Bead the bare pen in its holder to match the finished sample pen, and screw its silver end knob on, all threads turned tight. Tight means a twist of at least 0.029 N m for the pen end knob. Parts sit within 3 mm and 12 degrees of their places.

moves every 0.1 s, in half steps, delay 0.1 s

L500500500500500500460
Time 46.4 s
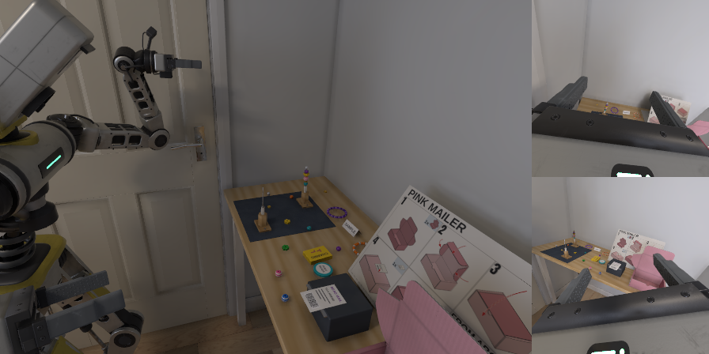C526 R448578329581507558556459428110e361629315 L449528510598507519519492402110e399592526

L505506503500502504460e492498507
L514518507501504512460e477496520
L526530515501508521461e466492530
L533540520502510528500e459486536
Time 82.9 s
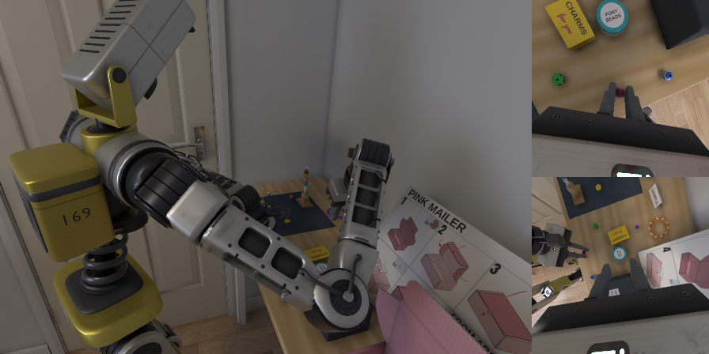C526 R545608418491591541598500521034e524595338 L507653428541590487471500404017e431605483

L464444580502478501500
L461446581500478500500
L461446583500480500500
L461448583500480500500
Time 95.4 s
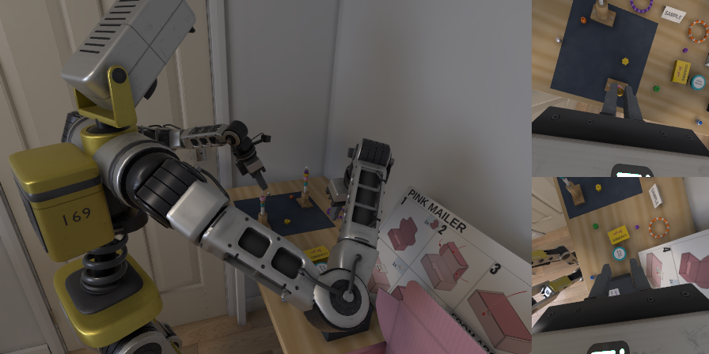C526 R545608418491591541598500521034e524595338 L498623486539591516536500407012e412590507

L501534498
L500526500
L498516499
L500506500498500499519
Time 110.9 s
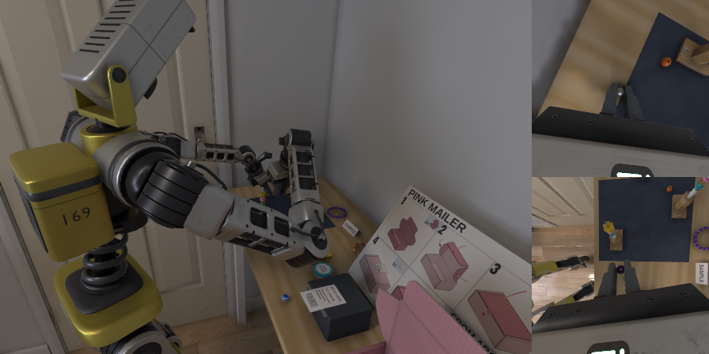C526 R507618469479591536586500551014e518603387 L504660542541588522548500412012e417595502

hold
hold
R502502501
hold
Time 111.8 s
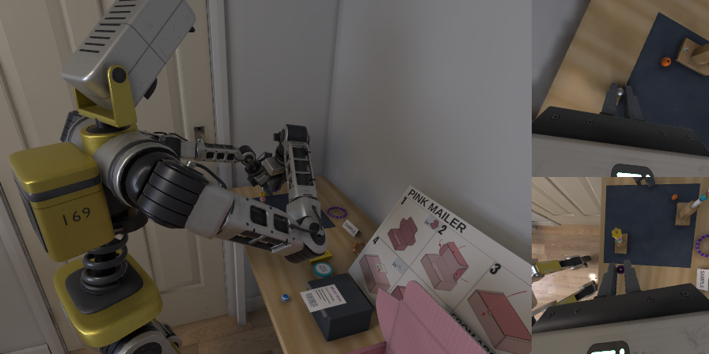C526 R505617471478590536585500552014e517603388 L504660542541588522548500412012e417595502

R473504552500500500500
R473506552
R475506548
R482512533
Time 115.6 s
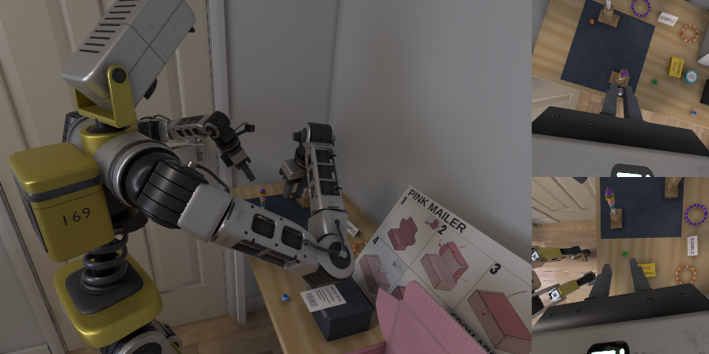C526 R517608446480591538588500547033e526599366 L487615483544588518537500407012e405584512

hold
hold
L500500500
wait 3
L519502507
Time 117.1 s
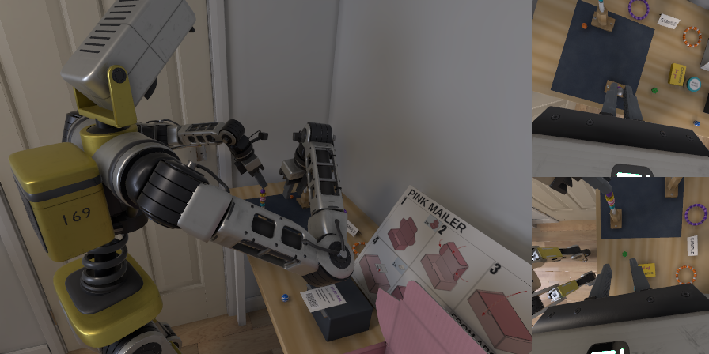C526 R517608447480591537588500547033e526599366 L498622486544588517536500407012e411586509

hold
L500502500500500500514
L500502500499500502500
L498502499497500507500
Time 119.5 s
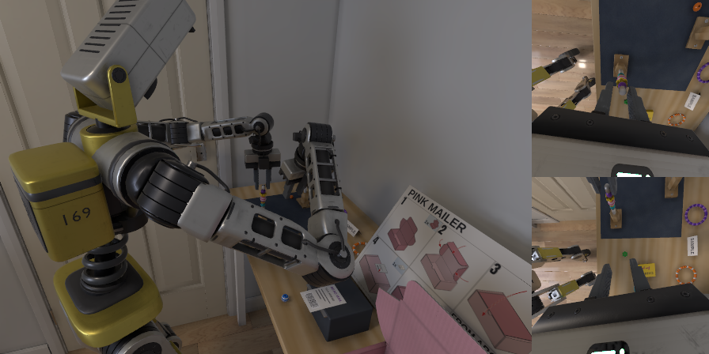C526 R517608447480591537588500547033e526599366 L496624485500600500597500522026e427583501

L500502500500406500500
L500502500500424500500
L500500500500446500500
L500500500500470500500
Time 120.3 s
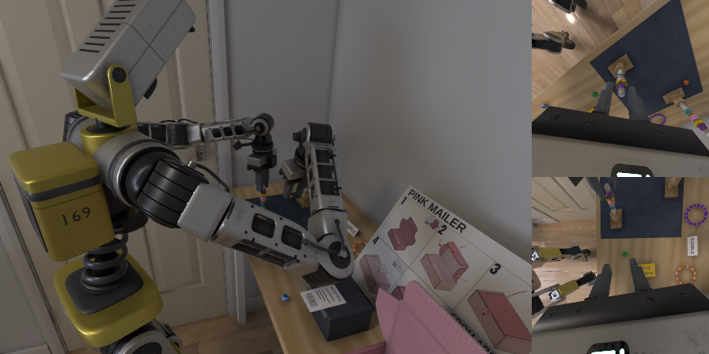C526 R517608447480591537588500547033e526599366 L496624485500600500551500586026e428583500

L500500500500500500495
hold
L500500500500500500495
hold
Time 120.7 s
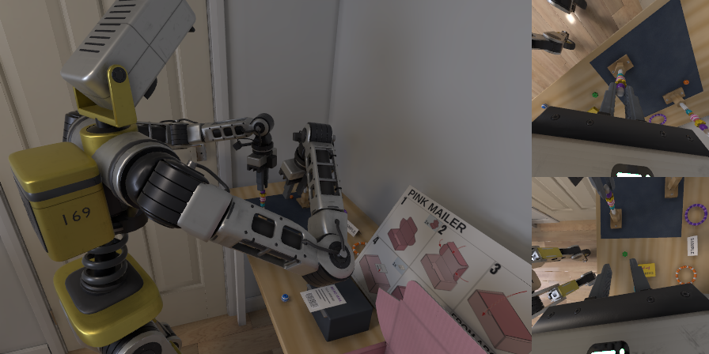C526 R517608447480591537588500547033e526599366 L496624485500600500551500586016e428583500

L500500500500500500496
hold
hold
hold
L500502500500504500500
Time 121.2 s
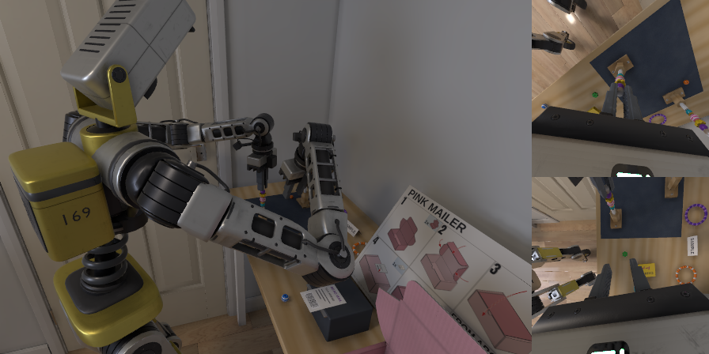C526 R517608447480591537588500547033e526599366 L496624485500600500551500586012e428583500

L500502500500524500500
L500502500500548500500
L500502500500574500500
L500502500500596500500
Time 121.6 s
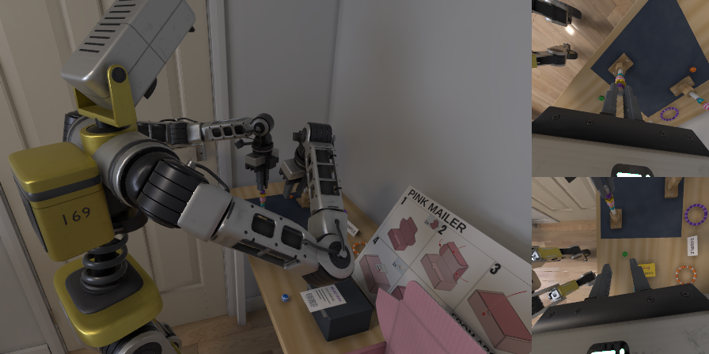C526 R517608447480591537588500547033e526599366 L496624485500600500578500563012e427582501

L500502500500606500500
L500502500499608502500
L500502500499610502500
L500502500500610500500
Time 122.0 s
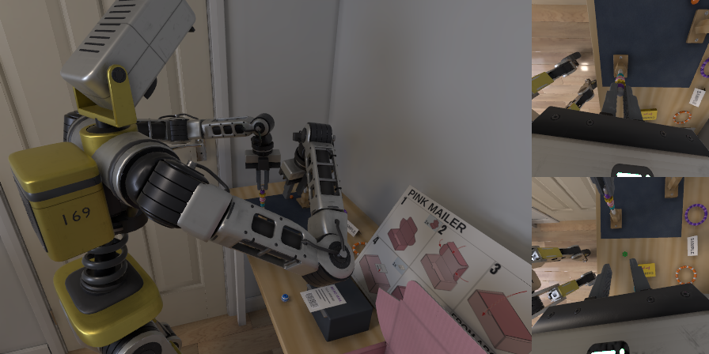C526 R517608446480591537588500547033e526599366 L497624485500600500600500496012e427579502

L500502500498608499500
L500502500498608499500
L500502500500608500500
L500502500500608500500
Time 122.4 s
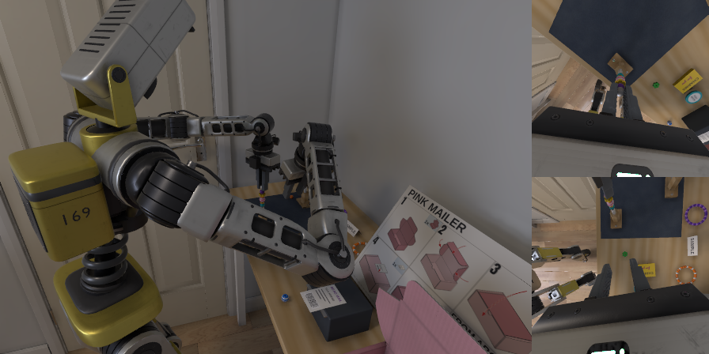C526 R517608446480591537588500547033e526599366 L496624485500600500556500417012e427576503

L500502500500608500500
L500502500498608499500
L500502500498610499500
L500502500500610500500
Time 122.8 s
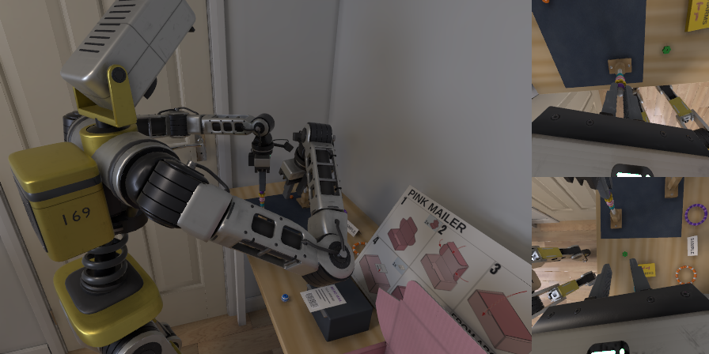C526 R517608446480591537588500547033e526599366 L496624485500600500487500401012e427574503

L500502500500608500500
L500502500498608499500
L500502500498608499500
L500502500500608500500
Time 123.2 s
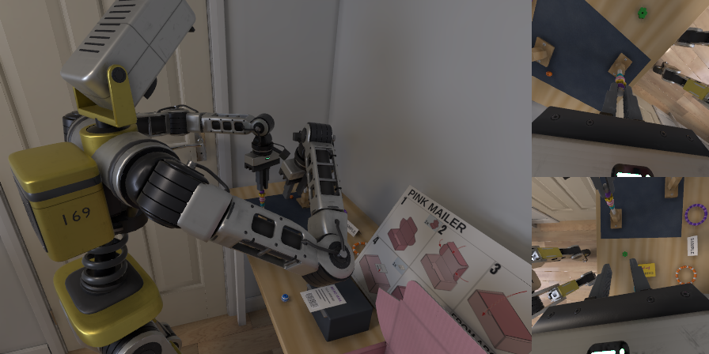C526 R517608447480591537588500547033e526599366 L496624485500600500412500452012e427572504

L500502500500608500500
L502502501500610500500
L502502501500610500500
L500502500500608500500
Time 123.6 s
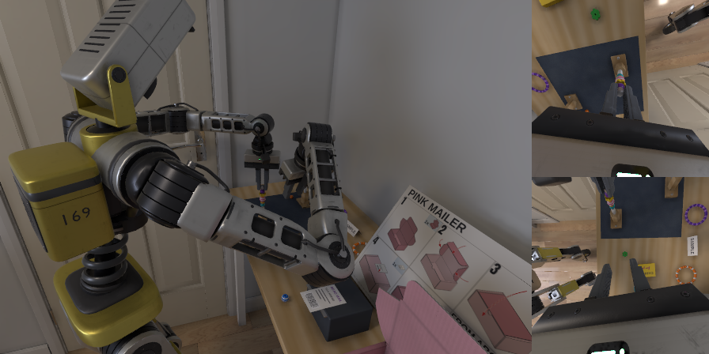C526 R517608446480591537588500547033e526599366 L496624485500600500406500533012e427570504

L500502500500608500500
L500502500500608500500
L500502500500608500500
L500502500500606500500
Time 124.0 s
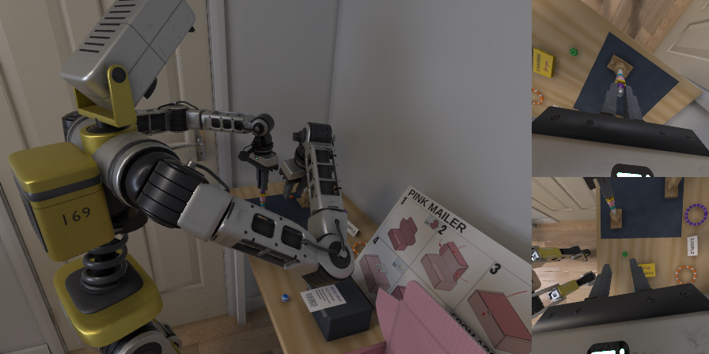C526 R517608446480591537588500547033e526599366 L496624485500600500451500587012e427569504

L500502500499586502500
L501502498499562502500
L501502498500534500500
hold
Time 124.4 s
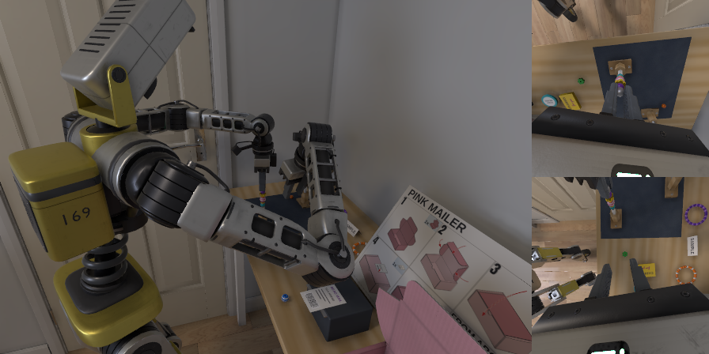C526 R517608446480591537588500547033e526599366 L496624485500600500508500600012e427568504

hold
L500502500500498500512
hold
hold
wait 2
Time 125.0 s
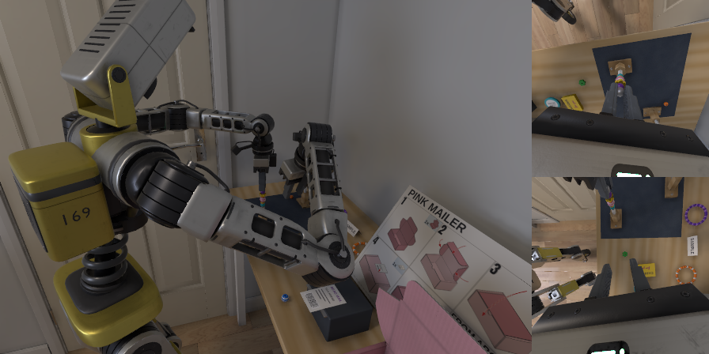C526 R517608446480591537588500547033e526599366 L496624485500600500509500600012e427568504

hold
L502500501498496499500
L502500501500478500500
L500500500500452500500
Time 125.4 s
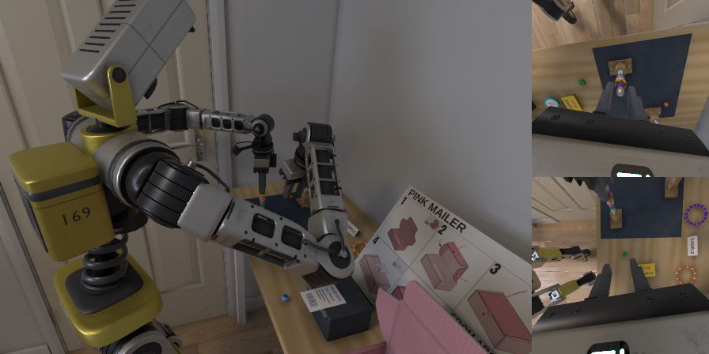C526 R517608446480591537588500547033e526599366 L496625485500600500505500600024e427569504

L500498500500424500500
L500498500500402500500
L500500500500394500500
L500500500500392500500
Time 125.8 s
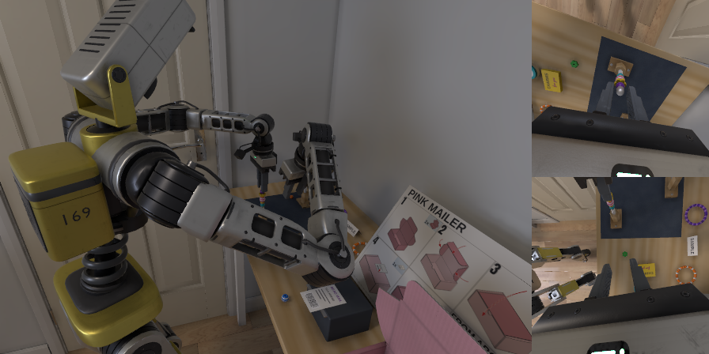C526 R517608447480591537588500547033e526599366 L496624485500600500446500584024e427569504

L500500500500392500500e501512498
L500500500500392500500
L500500500500390500500
L500500500500390500500
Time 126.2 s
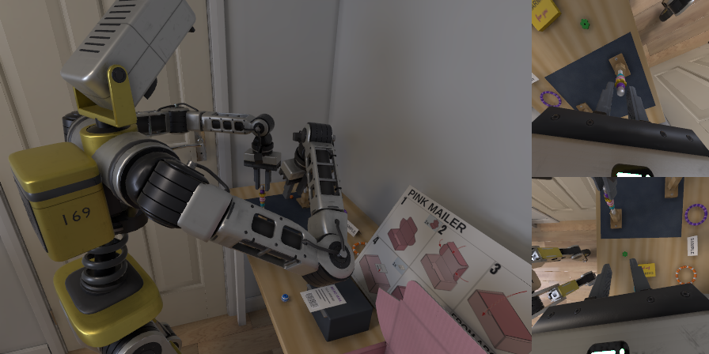C526 R517608447480591537588500547033e526599366 L496624485500600500404500527024e427571504

L501500498500392500500
L501500498500392500500
L500500500500392500500
L499500502500392500500
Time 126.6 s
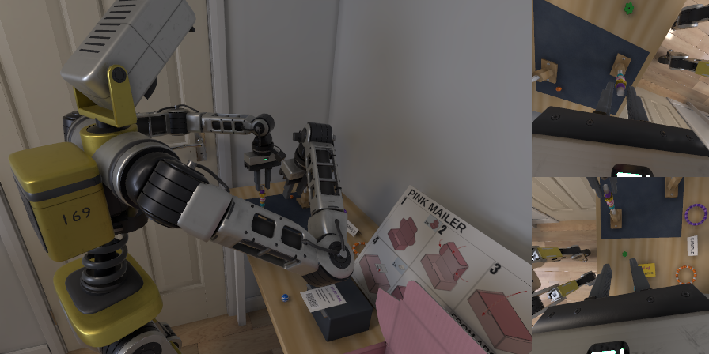C526 R517608447480591537588500547033e526599366 L497624485500600500416500446024e427572504

L499498502500392500500
L500500500500392500500
L500500500500390500500
L500500500500390500500
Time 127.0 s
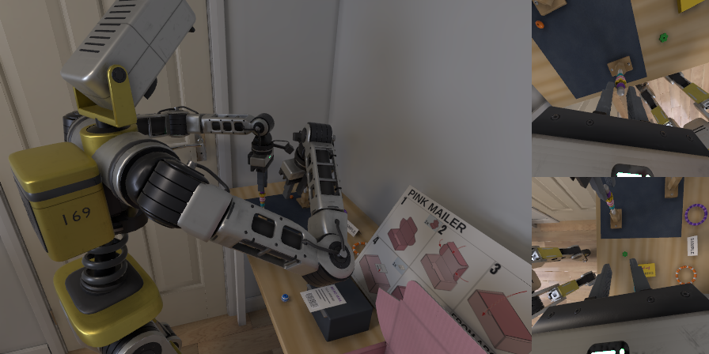C526 R517608447480591537588500547033e526599366 L496624485500600500493500400024e427574504

L500500500500392500500
L500500500499392502500
L501500498499392502500
L500500500502392501500e503516495
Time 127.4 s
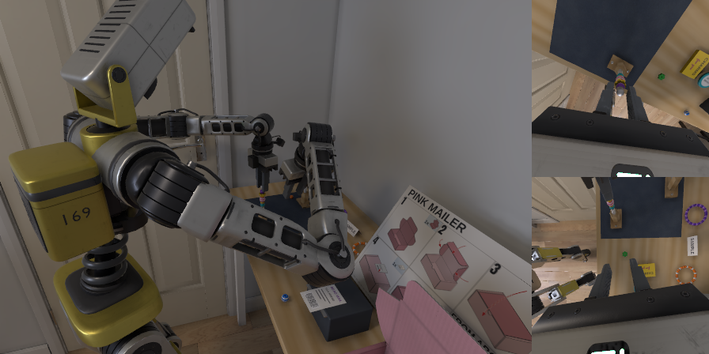C526 R517608447480591537588500547033e526599366 L496624485500600499561500421024e427576503

L500500500502392501500
L500498500500392500500
L500500500500392500500
L498500499500390500500
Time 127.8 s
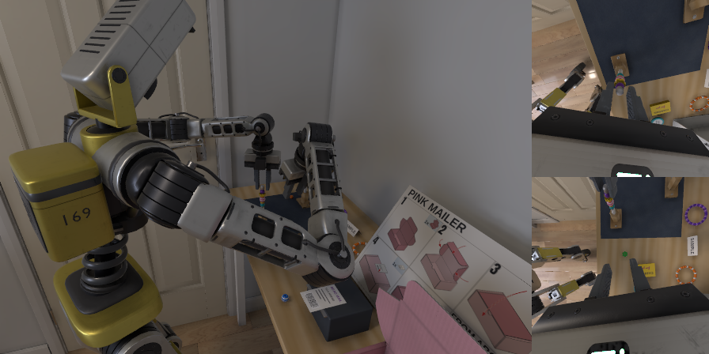C526 R517608446480591537588500547033e526599366 L497624485500600500600500492024e427579502

L500500500500390500500
L501500498500396500500
L500500500500416500500
L500498500500438500500
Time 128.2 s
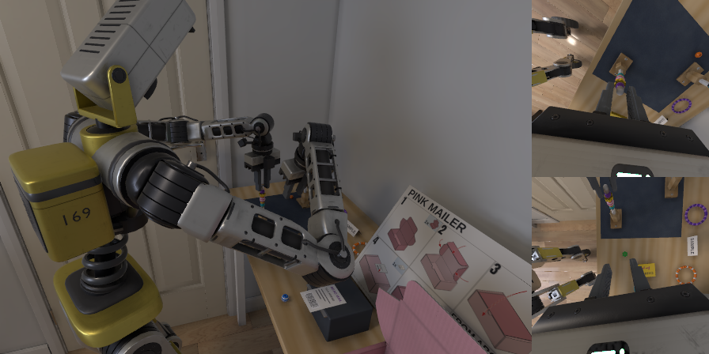C526 R517608447480591537588500547033e526599366 L496624485500600500574500568024e427581501

L500500500499466502500
hold
hold
L500500500500502500495
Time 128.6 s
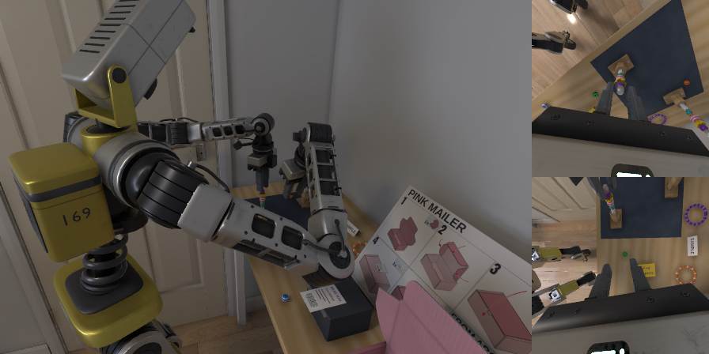C526 R517608447480591537588500547033e526599366 L497624485500600500551501586024e428582501

hold
L500500500500500500495
hold
L500500500500500500495
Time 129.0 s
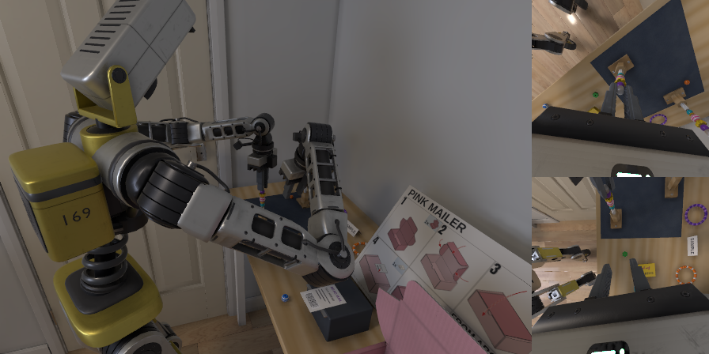C526 R517608447480591537588500547033e526599366 L497624485500600500551501586014e428582501

hold
L500500500500504500500
L500500500500524500500
L500500500500548500496
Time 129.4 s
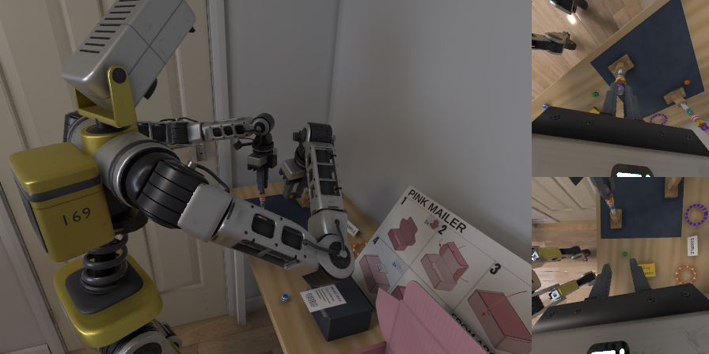C526 R517608447480591537588500547033e526599366 L497624485500600500554500584012e428582501

L500500500500574500500
L500500500500596500500
L500500500500606500500
L500500500498608499500
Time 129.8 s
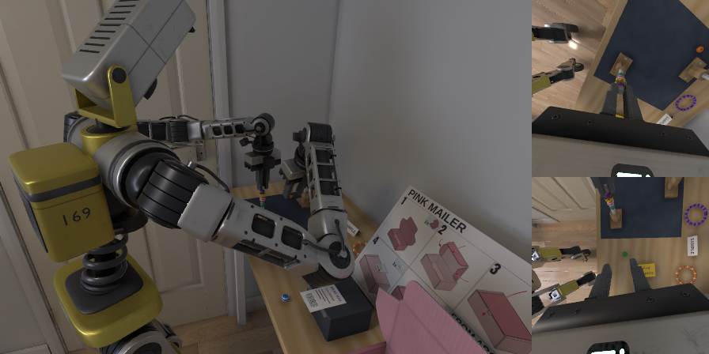C526 R517608447480591537588500547033e526599366 L497624485499600500589500546012e428580502

L500500500498610499500
L500500500500610500500
L500500500501608498500
L500500500498608499500
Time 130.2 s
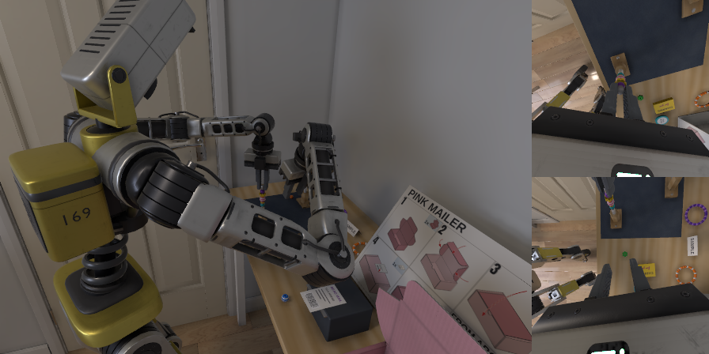C526 R517608447480591537588500547033e526599366 L497624485499600500590501456012e427577503

L500500500498608499500
L500500500500608500500
L500500500500608500500
L500500500500610500500
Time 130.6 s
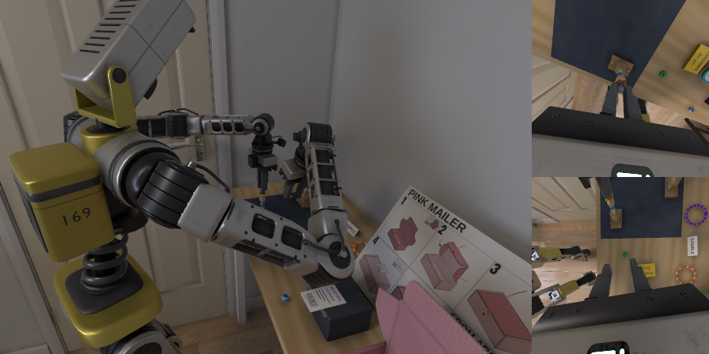C526 R517608447480591537588500547033e526599366 L496624485500600500538500407012e427575503

L500500500498610499500
L500500500498608499500
L501500498500608500500
L501500498500608500500
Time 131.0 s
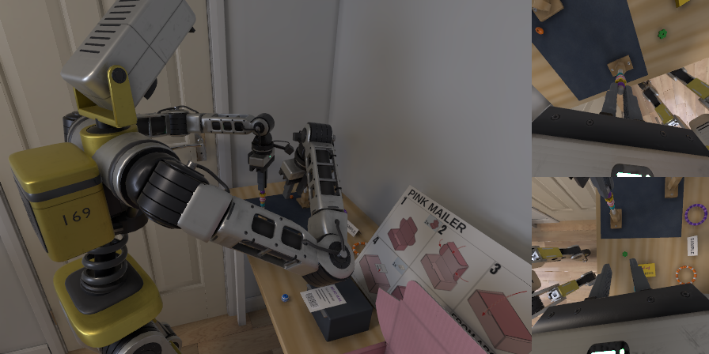C526 R517608447480591537588500547033e526599366 L496624485500600500457500410012e427573504

L500500500498608499500
L500500500498608499500
L500500500500610500500
L501500498500610500500
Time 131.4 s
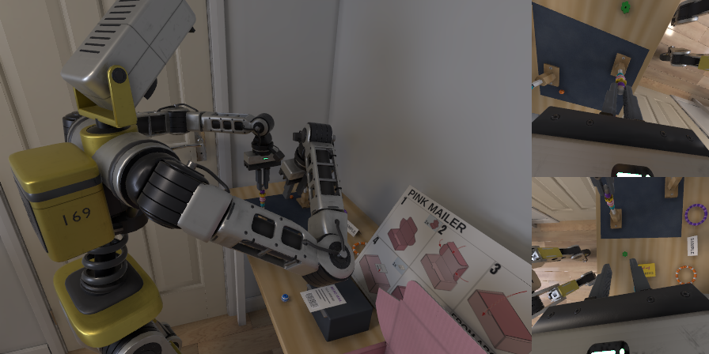C526 R517608447480591537588500547033e526599366 L496624485500600500404500471012e427571504

L500500500500608500500
L500500500500608500500
L500502500500608500500
L500502500500608500500
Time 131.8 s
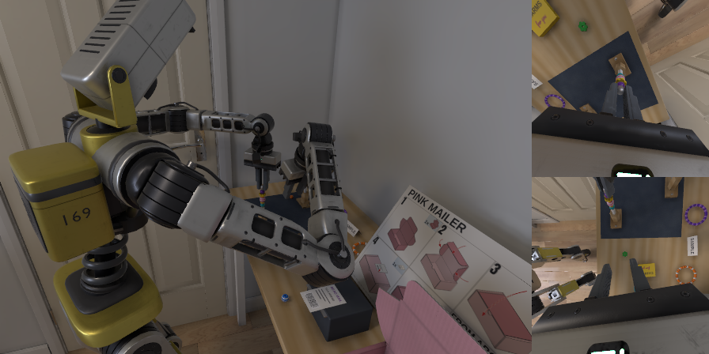C526 R517608447480591537588500547033e526599366 L497624485500600500414500552012e427570504

L500502500500608500500
L500502500500606500500
L500500500500586500500
L500500500500560500500
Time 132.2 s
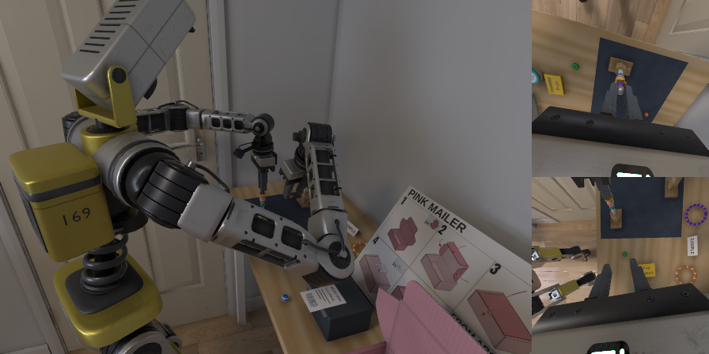C526 R517608446480591537588500547033e526599366 L497624485500600500480500598012e427569504

L500500500500532500500
L500500500500512500500
hold
hold
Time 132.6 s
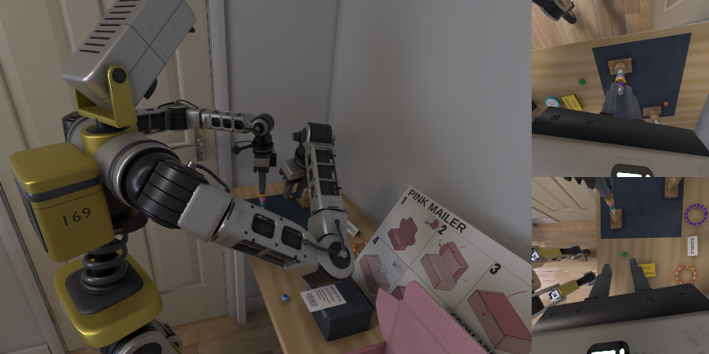C526 R517608446480591537588500547033e526599366 L496624485500600500509500600012e427568504

L500500500500498500512
hold
hold
hold
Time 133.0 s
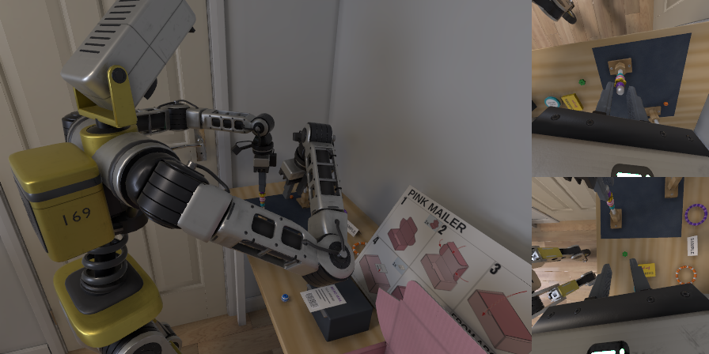C526 R517608447480591537588500547033e526599366 L496624485500600500508500600024e427568504

L500500500500496500500
L500500500500478500500
L500500500500454500500
L500500500500424500500
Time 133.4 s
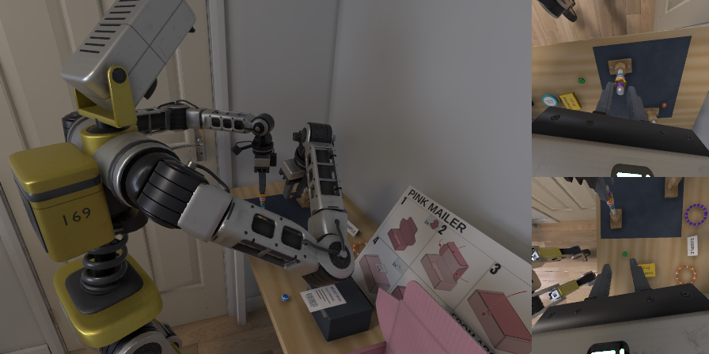C526 R517608447480591537588500547033e526599366 L496624485500600500501500600024e427568504

L500500500500402500500
L500500500500394500500
L500500500500392500500
L500500500500390500500
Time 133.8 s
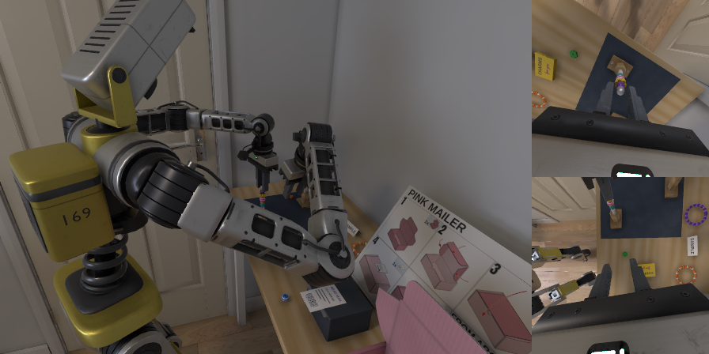C526 R517608447480591537588500547033e526599366 L496624485500600500438500578024e427569504

L500502500500390500500e498512499
L500502500500392500500
L500500500500392500500
L500498500500392500500
